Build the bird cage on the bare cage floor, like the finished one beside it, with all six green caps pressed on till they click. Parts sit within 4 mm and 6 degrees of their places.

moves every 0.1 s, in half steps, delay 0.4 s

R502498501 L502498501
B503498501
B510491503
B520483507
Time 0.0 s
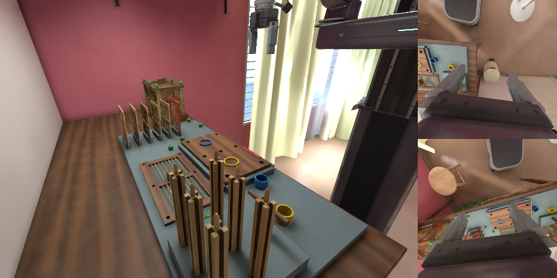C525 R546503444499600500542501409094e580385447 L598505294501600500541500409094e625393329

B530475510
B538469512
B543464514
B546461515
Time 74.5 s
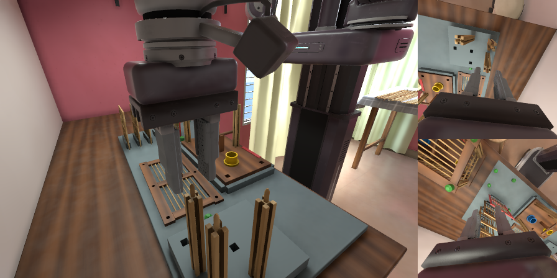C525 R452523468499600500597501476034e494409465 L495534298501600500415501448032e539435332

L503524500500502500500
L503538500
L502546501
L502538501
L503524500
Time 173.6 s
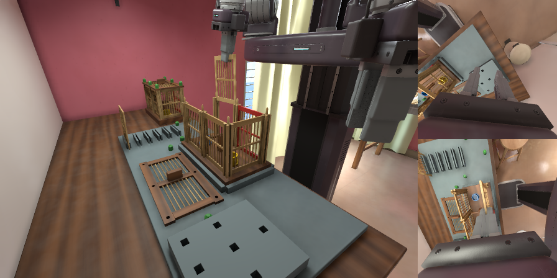C525 R513507412490598514586501552003e536392437 L550524308500600500475500403035e570406337

R507544491508500503500
R504556495503500502500
R503570500
R502582501
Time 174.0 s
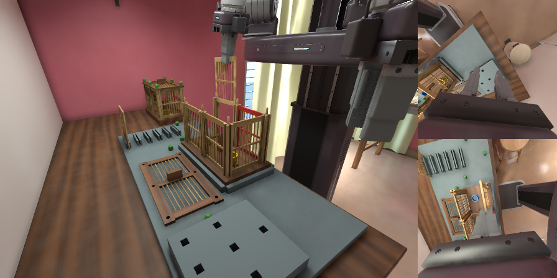C525 R513508411489598516586501552003e536393435 L550524308500600500475500403035e570406337

R500586503
R502582504e477566451
R503568502e484558459
R502550501 Le500500497
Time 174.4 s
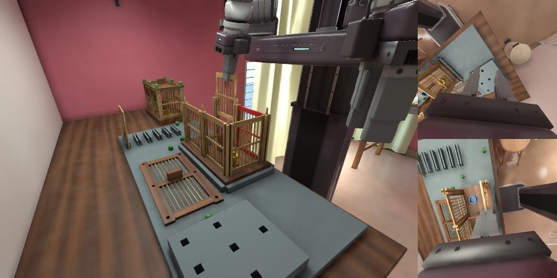C525 R514523410487597520586500552003e532401423 L550524308500600500475500403035e570406337

R500526503
hold
hold
hold
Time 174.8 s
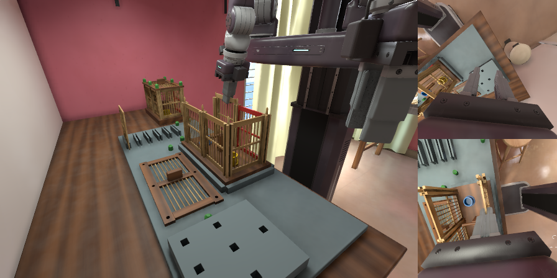C525 R514539410487597520586500552003e527415412 L550524308500600500475500403035e570406337

R500498503500500500521
hold
hold
hold
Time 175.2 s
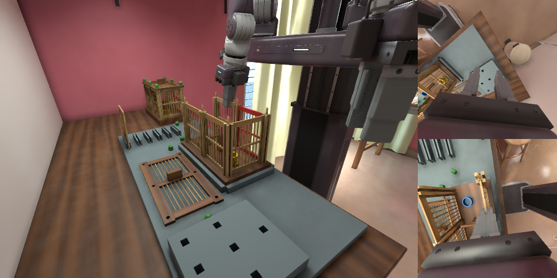C525 R514542410487597519586501552003e527418410 L551524308500600500475500403035e570406337

R503496502
R504484498
R504468495
R495458496
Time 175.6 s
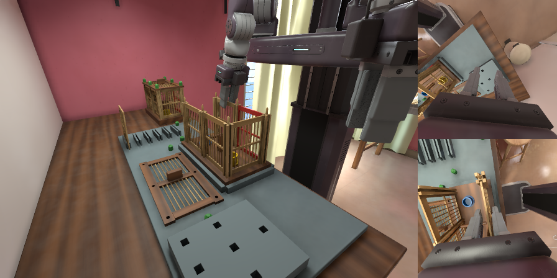C525 R514542410487597519586501552024e527418410 L550524308500600500475500403035e570406337

R482458501
R448468507497500500500
R417480511
R399486514497500500500
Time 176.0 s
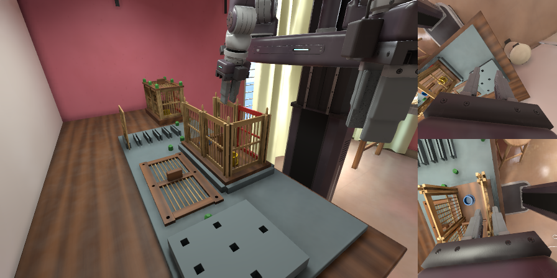C525 R514538409487597519586501552024e528415411 L551524308500600500475500403035e570406337

R394486515497500500500
R391488515497500500500
R391492515496500502500
R391500515496500502500
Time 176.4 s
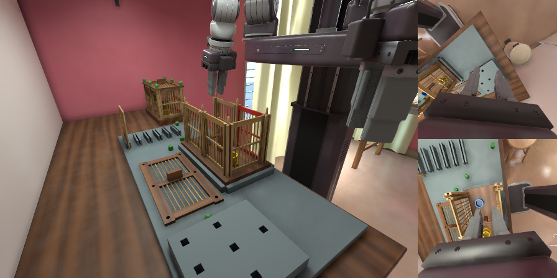C525 R501532410488598518586501552024e522409417 L551524308500600500475500403035e570406337

R389508517496500502500
R388514516496500502500
R391516515496500502500
R392518514496500502500
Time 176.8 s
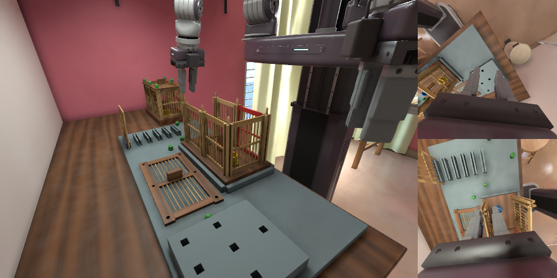C525 R477530413488598515586502552024e508410423 L550524308500600500475500403035e570406337

R392520514496500502500
R392520514496500502500
R391520515496500502500
R396520515496498502500
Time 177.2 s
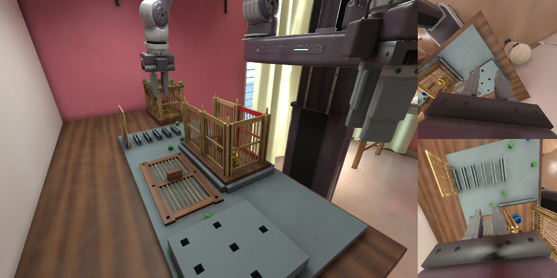C525 R456532416489599513586503551024e495417428 L550524308500600500475500403035e570406337

R405522514496498502500
R434524509
R465524505
R486518502
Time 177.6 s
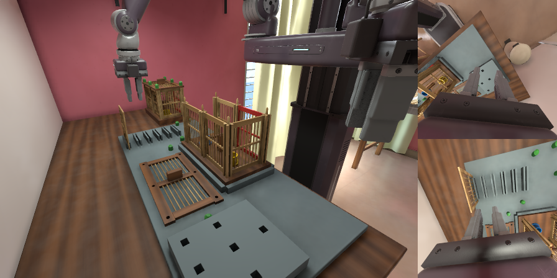C525 R429537419490599510586504551024e483430432 L550524308500600500475500403035e570406337

R497510500
R502504501499500502500
hold
hold
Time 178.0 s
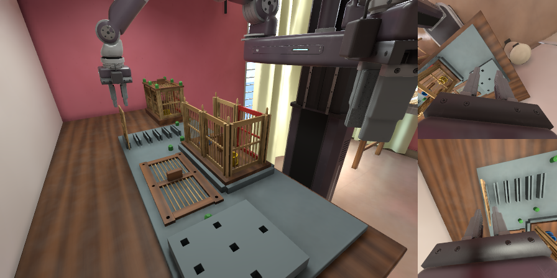C525 R417542421490599508585505552024e476443434 L550524308500600500475500403035e570406337

hold
hold
hold
hold
R503498500
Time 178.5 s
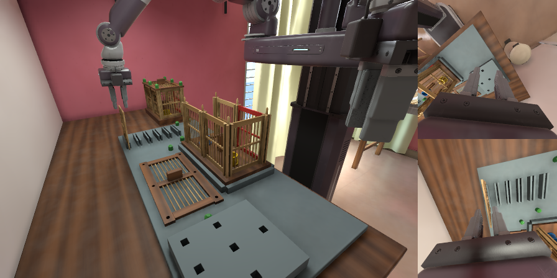C525 R417544421489599508585505552024e475444434 L550524308500600500475500403035e570406337

hold
R503498500
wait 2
R500510503
R502522504500502503500
R502526504
R502524504
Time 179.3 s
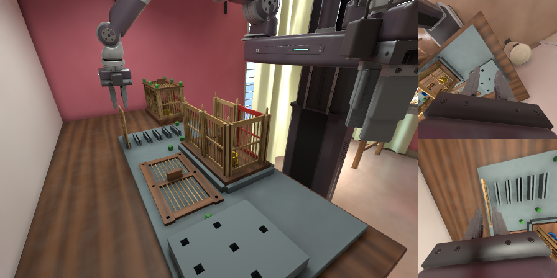C525 R417544420489599508585505552024e476444434 L550524308500600500475500403035e570406337

R500516503
R500508503
hold
hold
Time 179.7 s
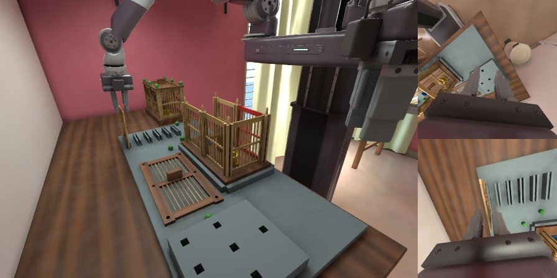C525 R417548421488599508586506551024e475447434 L550524308500600500475500403035e570406337

R502498501500500500476
hold
hold
hold
